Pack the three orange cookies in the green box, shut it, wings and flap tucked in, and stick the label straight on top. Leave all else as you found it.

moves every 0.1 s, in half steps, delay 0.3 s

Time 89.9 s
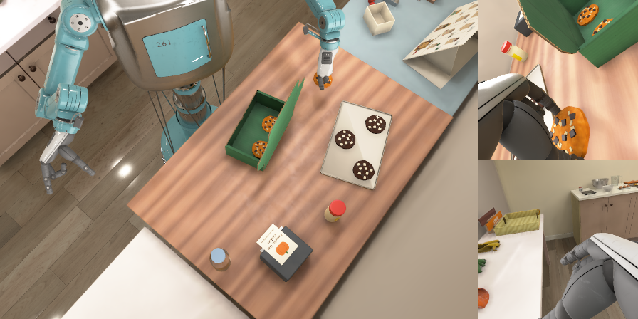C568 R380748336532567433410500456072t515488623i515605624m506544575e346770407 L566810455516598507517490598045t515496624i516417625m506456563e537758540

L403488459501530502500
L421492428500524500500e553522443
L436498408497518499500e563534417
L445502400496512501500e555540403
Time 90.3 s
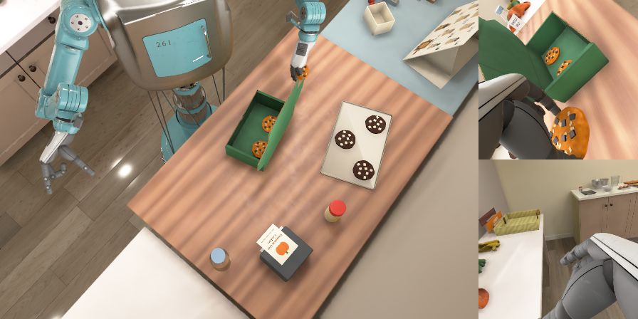C568 R380748336532567433410500456072t515488623i515605624m506544575e346770406 L544806460516599505540488591045t514496624i516417625m506456563e531755547

L446504401495504503500e535550397
L443508404493500504500e507562399
L436518408492496506500e478574409
L431526414490494507500
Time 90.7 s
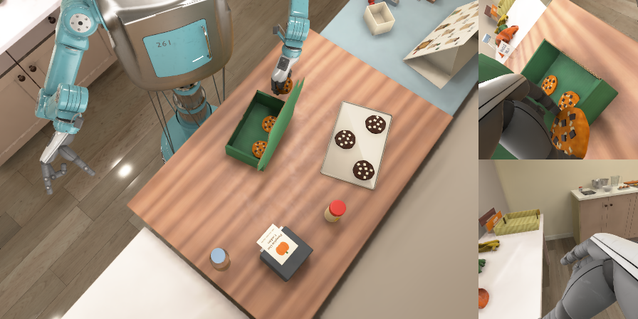C568 R380748336532567433410500456072t515488623i515605624m506544575e346769406 L530806443517598502553489584045t514496624i516417625m506456563e543761531

L428544425490492507500
L435562438491490508500t501489500
L451580458493492507500
L467588476493494504500
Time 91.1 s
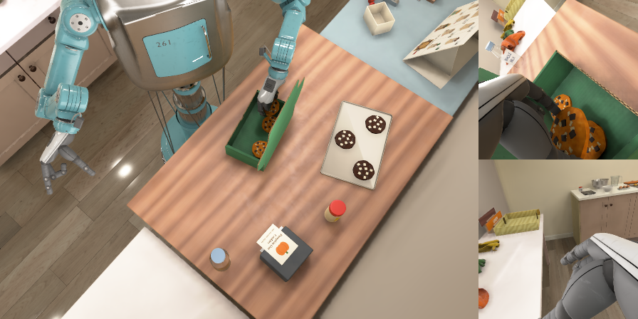C568 R380748336532567433410500456072t515488623i515605624m506544575e346769407 L517809423514599498551494586045t514496624i516417625m506456563e540775512

L483576489
L492556496t501492500i500508500
L497532499t500497500i500503500
L500516500t500501500i500499500
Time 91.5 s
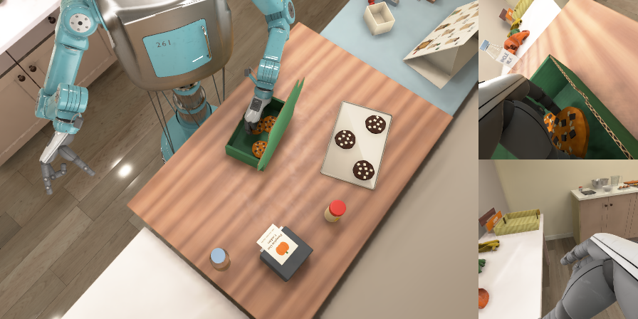C568 R380748336532567433410500456072t515488623i515605624m506544575e346769406 L506824413510599494546501589045t514496624i516417625m506456563e528784506

L501506502t500501500
Lt500502500i500498500
Lt500502500i500498500
Lt500506500i500493500m500500502
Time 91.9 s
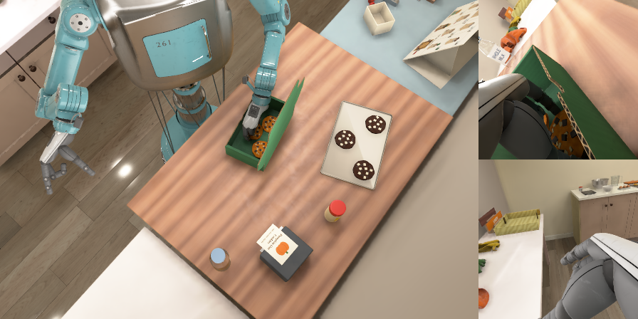C568 R380748336532567433410500456072t515488623i515605624m506544575e346769407 L504833412510599493546502589046t514497624i515416625m506456563e526785507

Lt501507500i500492500m500501506
Li500494500m500502507
Lt501502500m500501507
Lt501499500m500500505
Lm500499504
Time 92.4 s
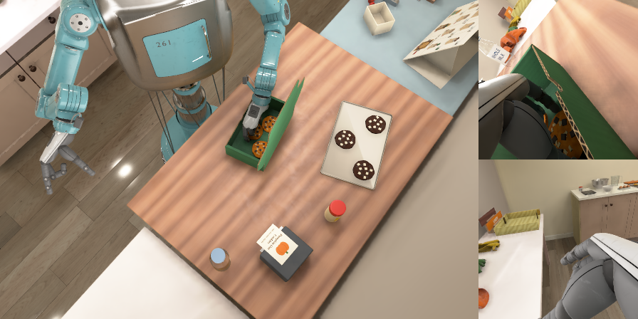C568 R380748336532567433410500456072t515488623i515605624m506544575e346770407 L505833413510599493546501589055t514503624i515409625m506456565e526785507

hold
Lt500499500
hold
Lt500499501
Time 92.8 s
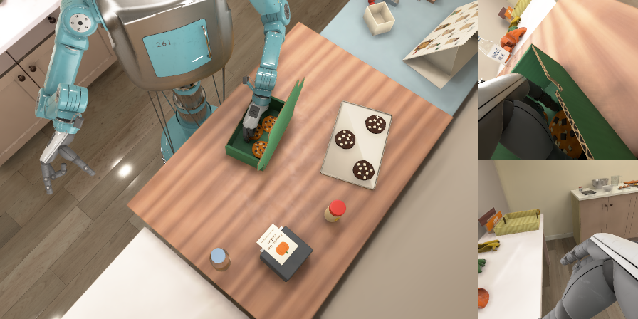C568 R380748336532567433410500456072t515488623i515605624m506544575e346770407 L505833413510599493546502589057t515504624i515407625m506457572e526785507

hold
hold
Lt500499500
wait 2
Lt500499500
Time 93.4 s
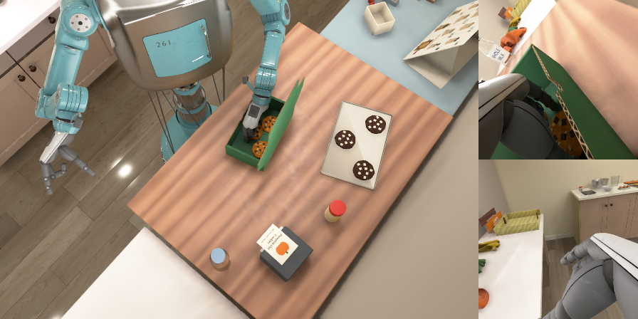C568 R380748336532567433410500456072t515488623i515605624m506544575e346769407 L505833413510599493546501589057t515503625i515407625m506456574e526785507

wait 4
Lt500498500
hold
hold
hold
Lt500499500
hold
hold
hold
L500484500
L500464500t501500500
L500438500t500499500e506498494
L500418500t500498500
L499406498
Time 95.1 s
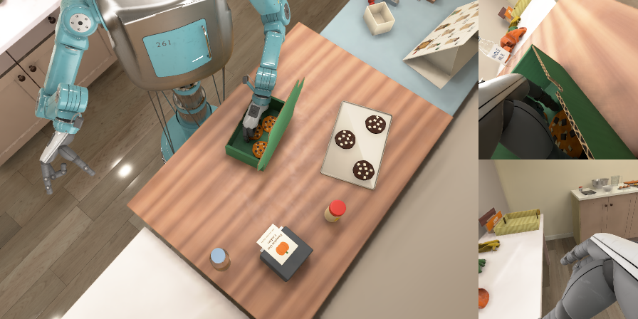C568 R380748336532567433410500456072t515488623i515605624m506544575e346770407 L505832413510599493546502589056t515502624i515407625m506456574e526785507

L502408499
L500428500t500499500
L500450500
L500474500
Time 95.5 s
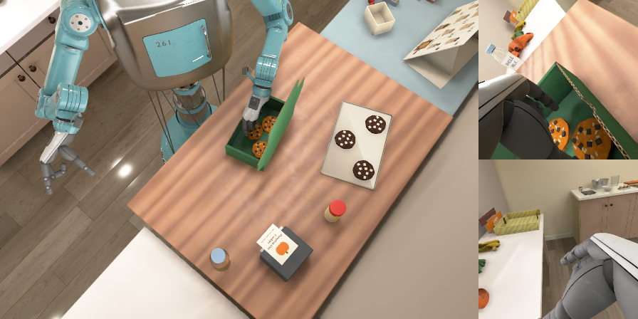C568 R380748336532567433410500456072t515488623i515605624m506544575e346769407 L505816413510599493546502589054t515500624i515407625m506456574e528784504

hold
hold
hold
hold
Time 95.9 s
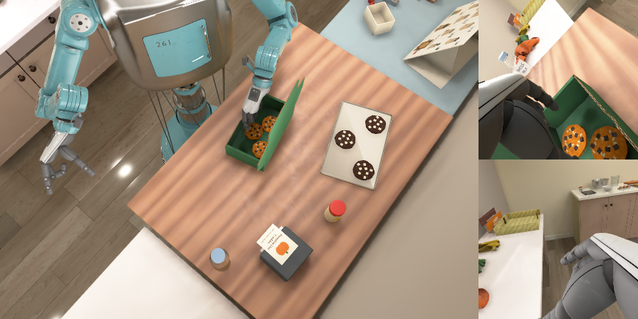C568 R380748336532567433410500456072t515488623i515605624m506544575e346769407 L505804413510599493546502589053t515500624i515407625m506456574e532783500

hold
B500500502
B500498510
B500495522
B499493534
B499490545
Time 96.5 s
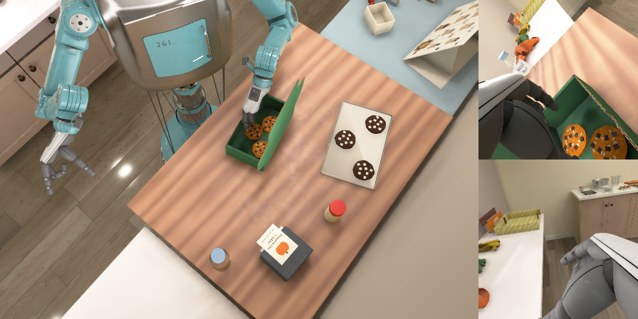C568 R381748336533567434410500456072t515488623i515605624m506544575e347769406 L505804413510599493546502589053t515500624i515407625m506456574e532783500

B499488554
B499487562
B500486569
B500484574
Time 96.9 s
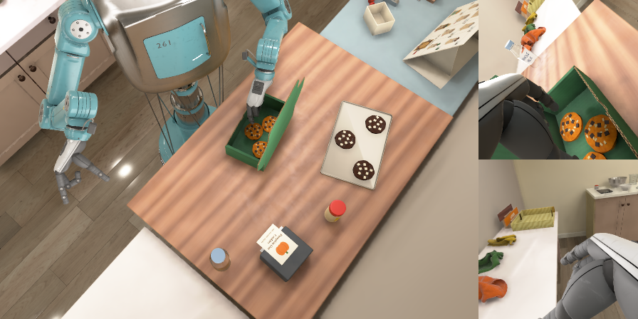C568 R394748330540567438416500446072t515488623i515605624m506544575e351769397 L508804420511599494535502594053t515500624i515407625m506456574e526783508

B499483577
B499484577
B500484576
B500485573
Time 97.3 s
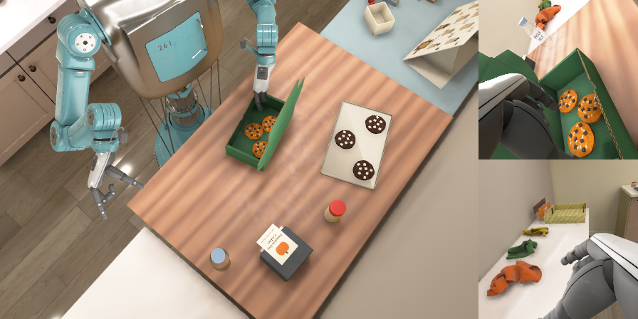C568 R416748323551567446427500432072t515488623i515605624m506544575e363769380 L513804433512599496518502598053t515500624i515407625m506456574e512783524

B499486569
B499487562
B499488553
B499491543
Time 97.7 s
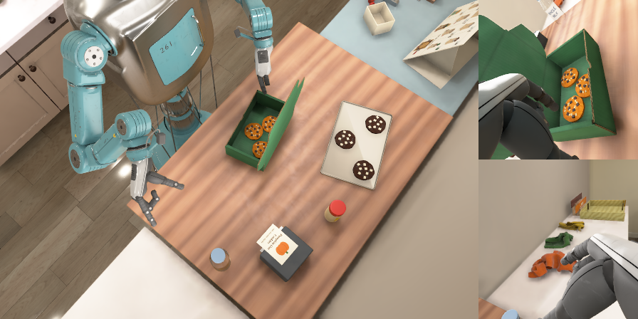C568 R449748320563567461447500415072t515488623i515605624m506544575e381769363 L514804451512599499492502600053t515500624i515407625m506456574e493783538

B500493532
B500496521
hold
hold
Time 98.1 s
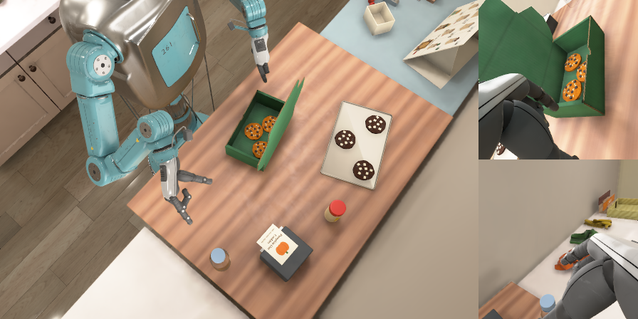C568 R468748322568567471460500408072t515488623i515605624m506544575e396769354 L513804461512599501477502597053t515500624i515407625m506456574e477783545

hold
hold
hold
hold
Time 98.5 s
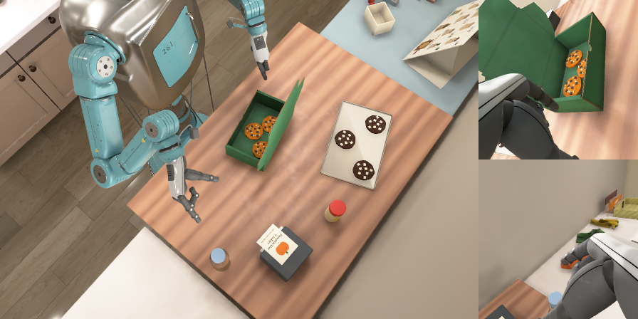C568 R472748323569567472463500407072t515488623i515605624m506544575e399769353 L513804463512599502475502597053t515500624i515407625m506456574e474783546

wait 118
R508502502497488507500t500505502i500489502 Lt500494500i500506500
R519502504492474513500t500511502i500483502 Lt500489500i500511500
R526502507489464517500t500511501i500484501 Lt500488500i500512500
R527504508489460519500t500512500i500489500 Lt500489500i500512500
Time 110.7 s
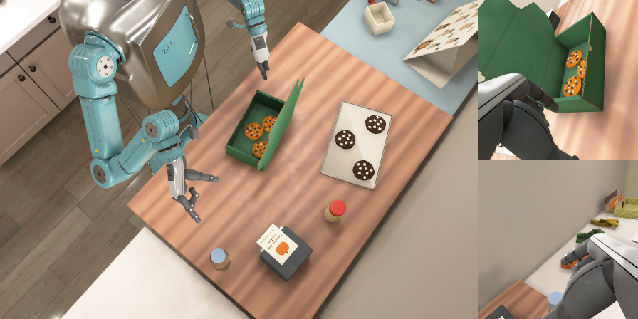C568 R472748323569567473463500407071t515488623i515605624m506544575e399769353 L513804463512599502475502597053t515499624i515407625m506456574e474783546

R527506508487460521500t500510500i500489500 Lt500489500i500512500
R527506508486460519500t500511500i500488500 Lt500490500i500512500
R527506511486458519500t500511500i500489500e479478483 Lt500491500i500510500
R523508513486458519500t500510500i500488500e479476483 Lt500491500i500505500
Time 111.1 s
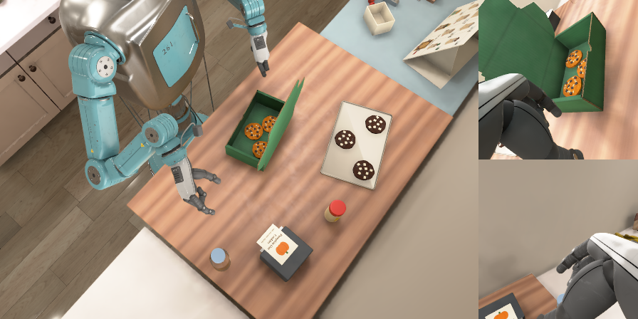C568 R477749325565575485489489401048t515502625i515586626m506544575e397767350 L513804463512599502475502597033t515486624i515421626m506456574e474783546

R522508514485458517500t500509500i500492500e480476484 Lt500500499i500503499
R523508516485458517500t500509500i500494500 Lt501493499i501510498m500500498
R523508516485458517500t500510500i500496500 Lt500498500i500501500m500500501
R521508517486458514500t500503500i500498500 Lt500494499i500505499m500500499
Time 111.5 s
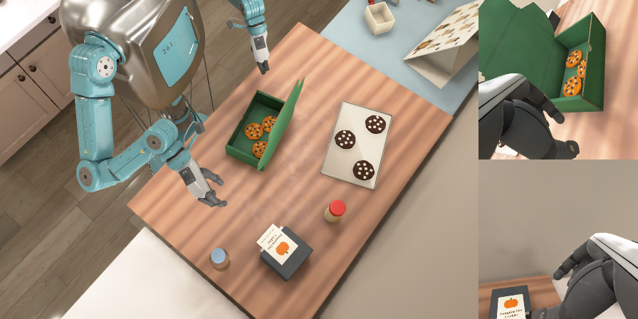C568 R482751328557582495521479404029t515514625i515572626m506544575e393763347 L513804463512599502475502597016t515475625i515432626m506456574e474783546

R519510518486458514500t500504499i500492498m500500499 Lt499501501i499496501m500500501
R518510517484458513500t500502500i500499500 Lt499500501
R518508519484458513500t500503499i500497499 Lt500501501
R518510519484458513500t500510498i501493498m500500498
